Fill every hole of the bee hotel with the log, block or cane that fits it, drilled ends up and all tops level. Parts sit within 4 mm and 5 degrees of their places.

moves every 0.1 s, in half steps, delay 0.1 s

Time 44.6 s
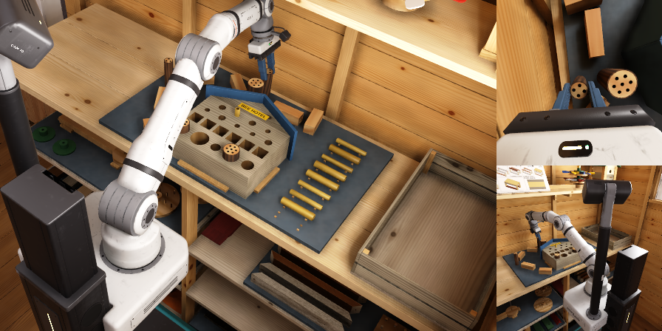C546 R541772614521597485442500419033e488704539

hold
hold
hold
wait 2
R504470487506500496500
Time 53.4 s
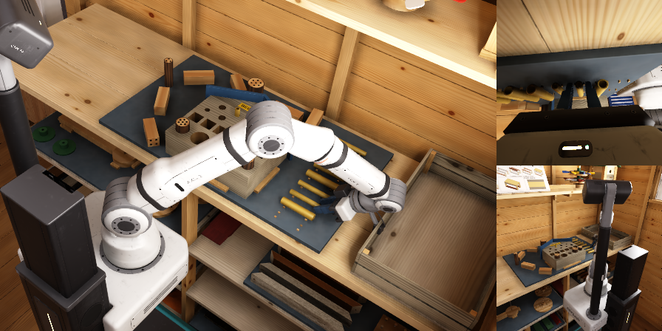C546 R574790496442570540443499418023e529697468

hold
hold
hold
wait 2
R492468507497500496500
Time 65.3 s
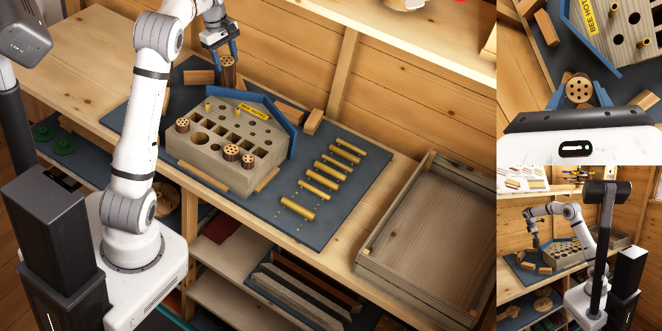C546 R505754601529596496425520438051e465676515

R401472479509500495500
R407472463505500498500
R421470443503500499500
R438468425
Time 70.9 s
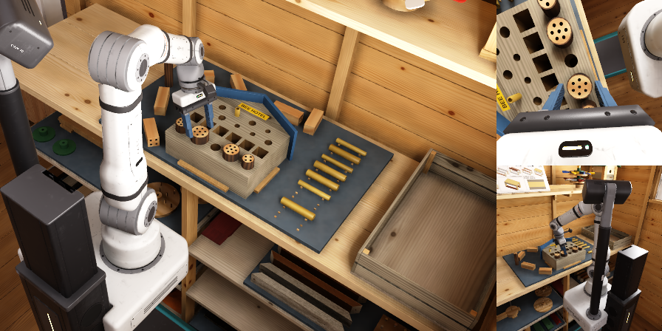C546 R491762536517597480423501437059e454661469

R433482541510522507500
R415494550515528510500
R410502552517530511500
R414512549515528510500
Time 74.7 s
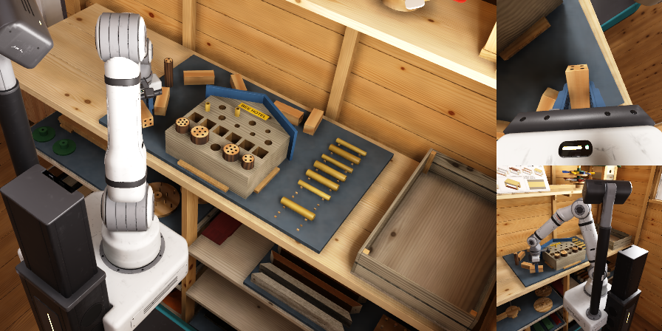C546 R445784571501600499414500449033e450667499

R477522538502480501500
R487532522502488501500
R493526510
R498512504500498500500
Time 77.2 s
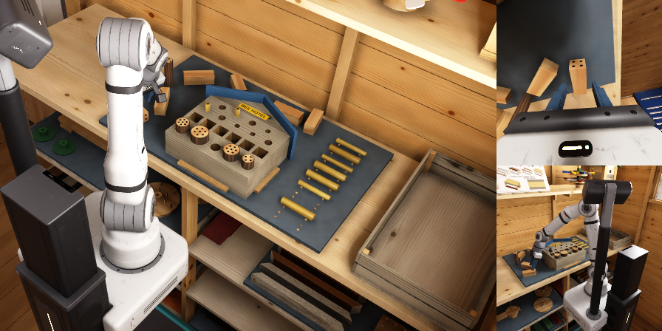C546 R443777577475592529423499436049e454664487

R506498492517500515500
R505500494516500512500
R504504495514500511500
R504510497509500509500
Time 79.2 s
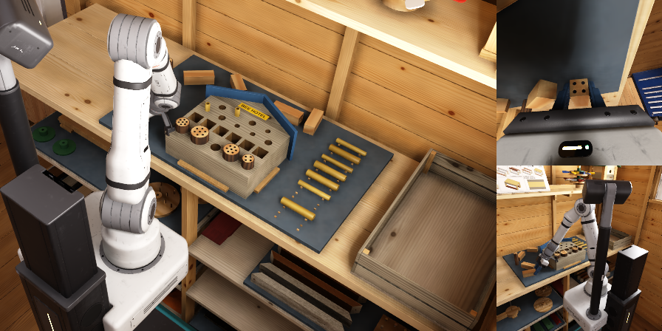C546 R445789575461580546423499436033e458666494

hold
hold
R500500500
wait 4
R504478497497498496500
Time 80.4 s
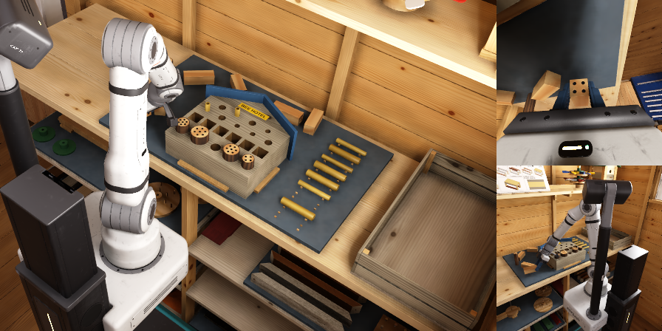C546 R448781573465584541424500435033e457664487

R540456477484498483500
R549452473481496480500
R555448469478496476500
R561446467477496473500
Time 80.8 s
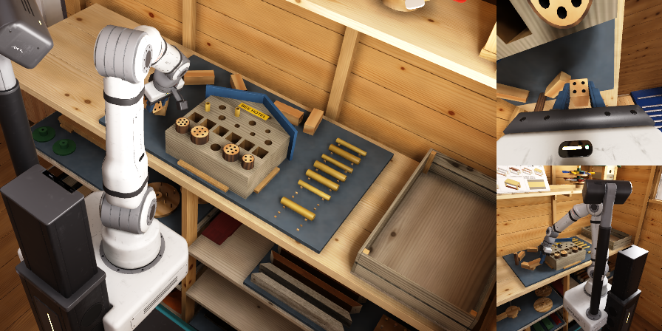C546 R458771567476593529426502433033e455662477

R562446464476496472500
R564446465473496473500
R564446465475496474500
R564446465476494472500
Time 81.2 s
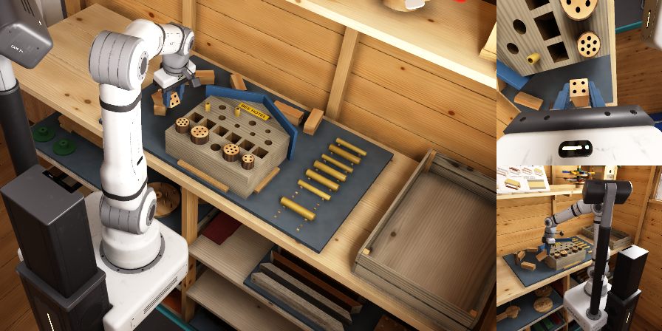C546 R471759560495599511428504430033e454662471

R563448462476494472500
R562454464475496474500
R563462466473496473500
R563468466473494473500
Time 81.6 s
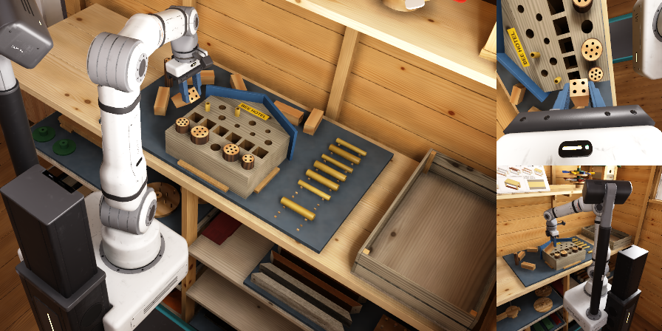C546 R486748552515599494432506427033e453661469

R561470465475494474500
R562468464475494474500
R562470464475494474500
R561482467475496474500
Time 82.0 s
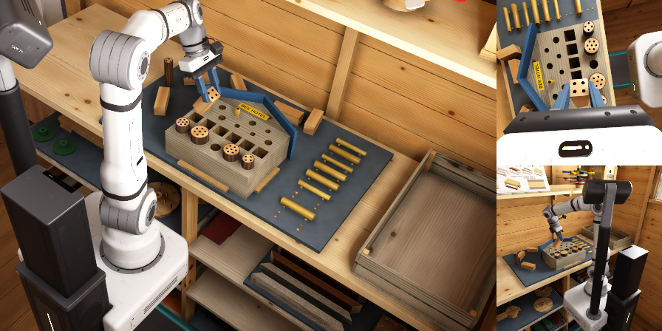C546 R500740545534591477436505423033e454662471

R558496468475496474500
R560510469475494474500
R561518467475494474500
R559524466477494475500
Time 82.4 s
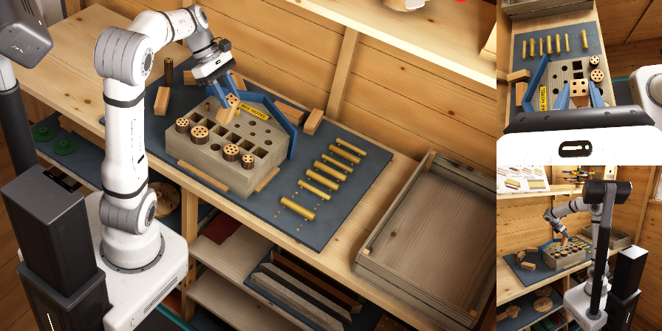C546 R511740538550579464439503421033e455662475

R554526471478496476500
R542530478483496480500
R528532485488496488500
R513520491494498495500
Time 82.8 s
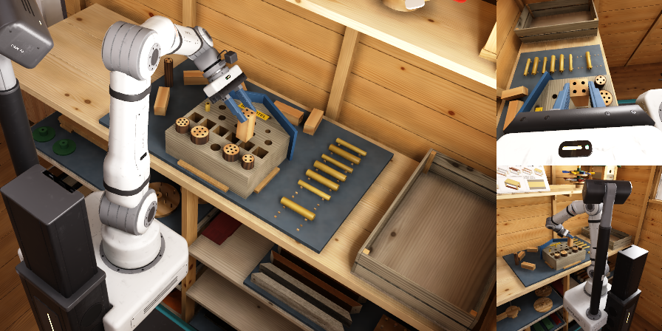C546 R524746532564562455442501418033e458663481

hold
hold
hold
R498512499
R498522499
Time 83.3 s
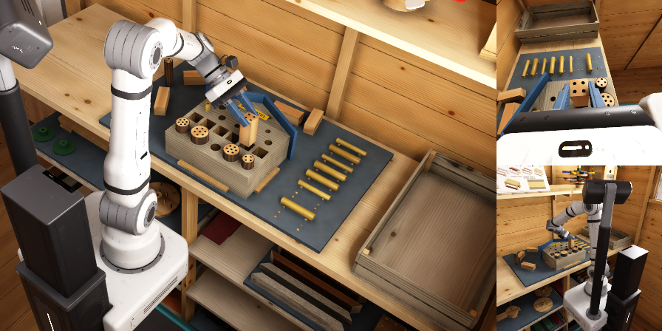C546 R525748531565560454443500418033e459663483

R499522502
R500516500
R500508500
R500504500
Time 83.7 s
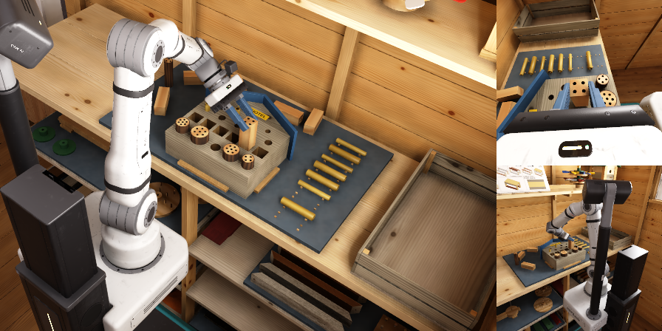C546 R525752531566560454443500418033e460664485

hold
hold
R498520499
R498542499
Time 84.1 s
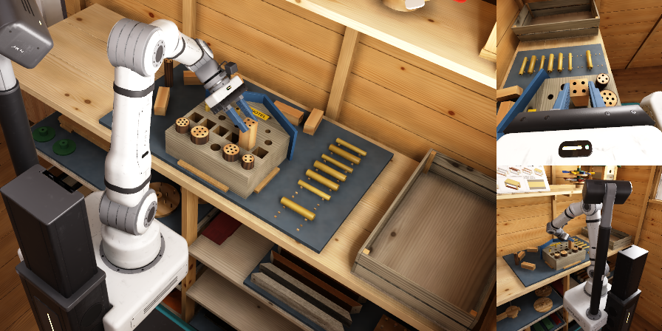C546 R525753531565560454443500418033e460664486

R499556502
R500556500
R500544500
R500528500
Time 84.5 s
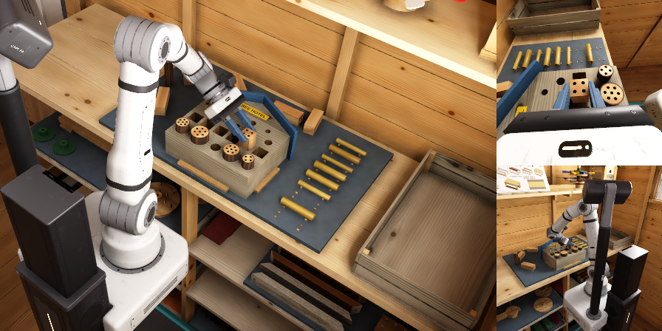C546 R525763531566560454443500418033e462666492

R498512499
hold
hold
R500500500500500500510
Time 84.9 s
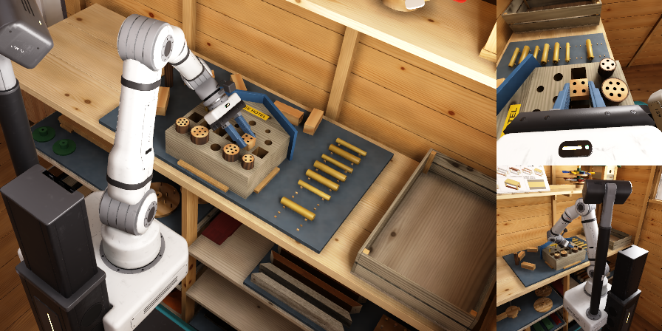C546 R525767531566560454443500418033e463666495

R500500500500500500508
hold
hold
R500482500
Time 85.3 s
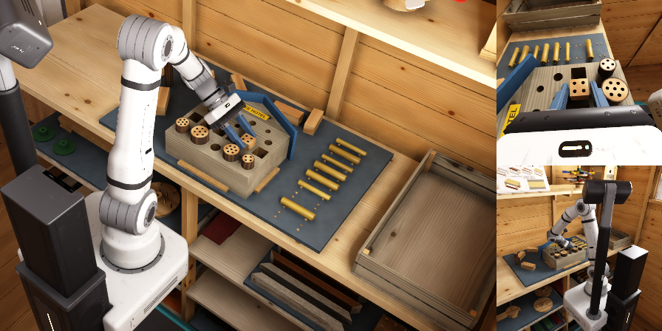C546 R525767531566560454442500418041e463666495

R500452500
R508442497505500504500
R521458493511500514500
R537480489515500523495
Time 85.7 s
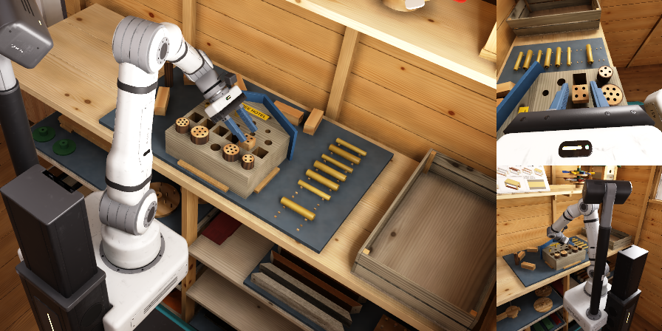C546 R525759531565561455443500418041e461665489

R544496488518500527500
R548508488521500530500
R548516488521500530500
R548518488522500528500
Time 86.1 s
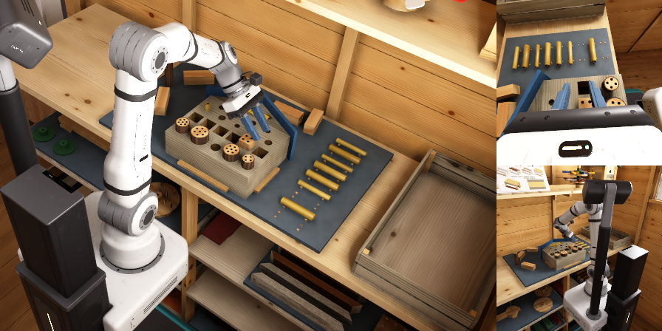C546 R534758528550579464442500418036e462663481

R546518489522500528500
R546518487521500530500
R546518487521500530500
R546520489521500530500
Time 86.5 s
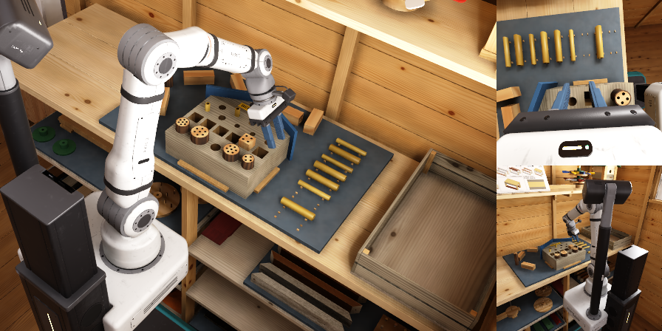C546 R545762526530593478442500419036e468664480

R544520488521498530500
R546520489521498530500
R546520489522500528500
R546520489522500528500
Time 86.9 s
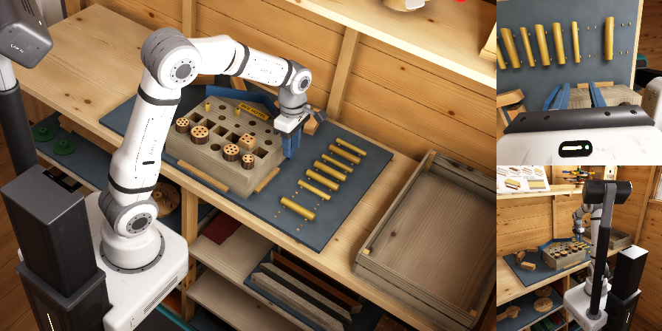C546 R555766523508600494442499418036e479666482

R544518488521500530500
R546518489521500530500
R546520489521500530500
R546520487521500530500
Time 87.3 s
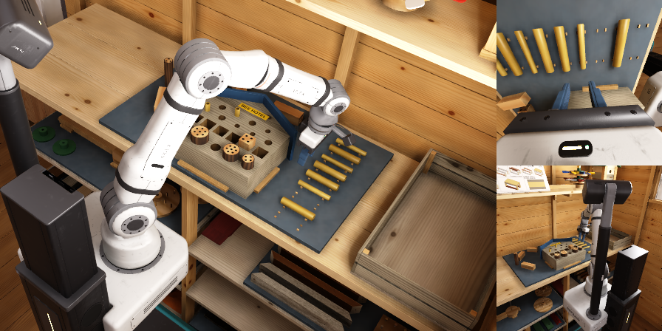C546 R565771520485598510442499419036e495673482

R546518487521500530500
R546518489522500528500
R544520488522500528500
R545520486521500530500
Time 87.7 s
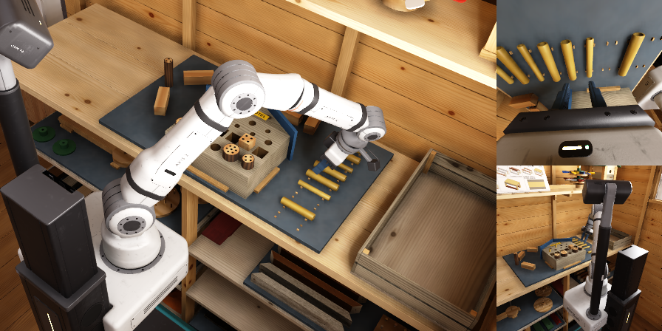C546 R575775518463589525442499418036e514684481

R544520488521500530500
R538524490517500524500
R529528492514500518500
R516522494508500511500
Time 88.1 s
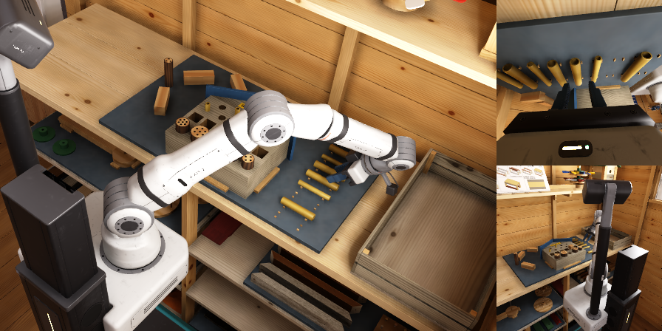C546 R584780515445575538442499418036e530700478

R507510499505500504500
R500502500
hold
hold
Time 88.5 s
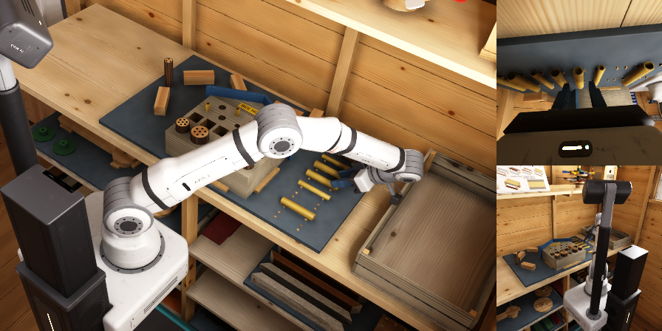C546 R586783515442570541442500418036e535706477

R500510500
R500524500
R500530500
R500528500497500501493
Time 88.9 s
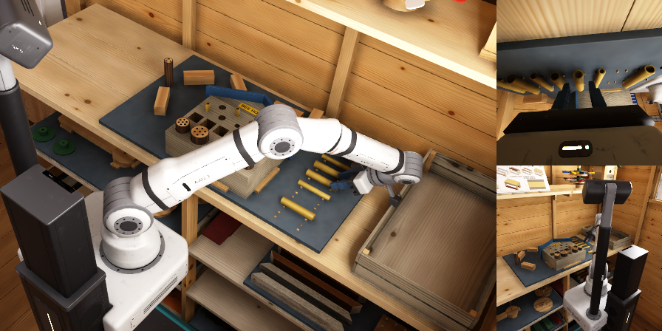C546 R586785515442570541442500418036e535707477

R500518500
R500510500500500500500
hold
R500502500
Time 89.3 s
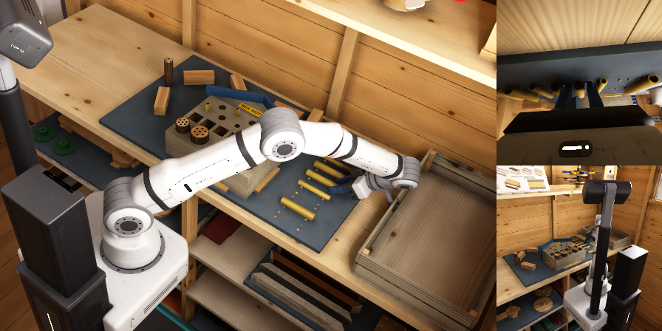C546 R586790515441570540442499418029e537709478

R500500500500500500471
hold
hold
hold
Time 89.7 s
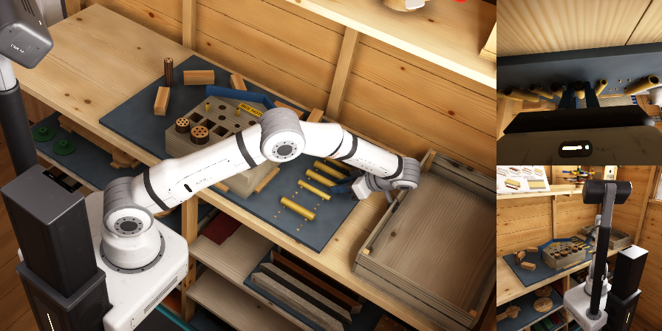C546 R586790515441570540442499418019e537709478

hold
hold
R490466506498500495500
R480430513495498491500
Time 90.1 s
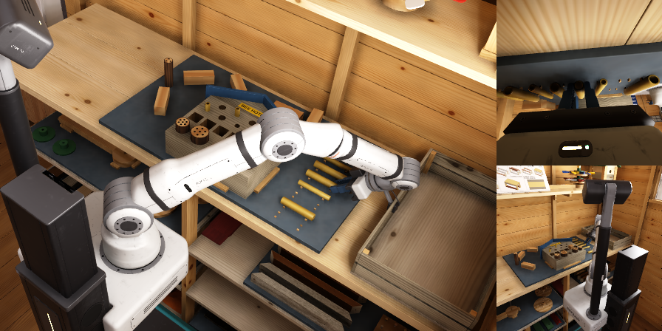C546 R586789515442571540442499418019e537709478

R472408517493498488500
R470406521492498485500
R467404522492496485500
R464404523492496485500
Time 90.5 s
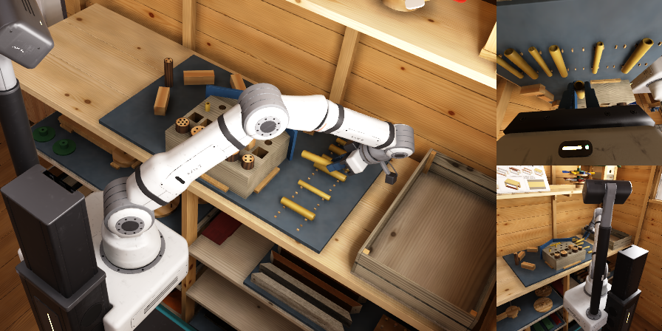C546 R580770519449578535444500417019e526695479

R464416524491498482500
R460432527490498480500
R449450535487496476500
R440468542485496471500
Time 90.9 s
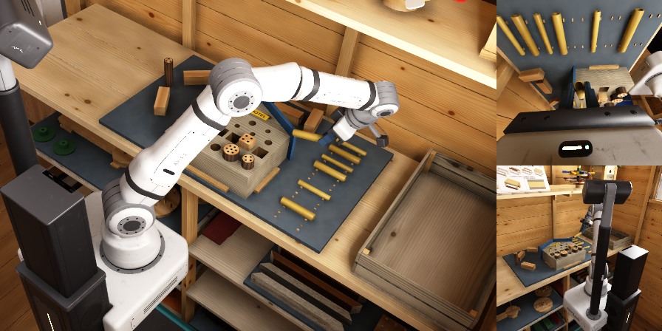C546 R573754524459586529445502416019e510681481

R433478545483494467500
R433482545483494467500
R435484546483496467500
R433482545484496468500
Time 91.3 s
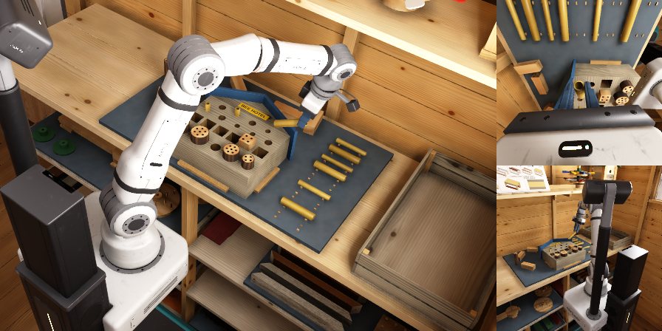C546 R558748535483597515450504413019e490670483

R433480545484496468500
R436482544483496467500
R436482544483494467500
R433480545483494467500
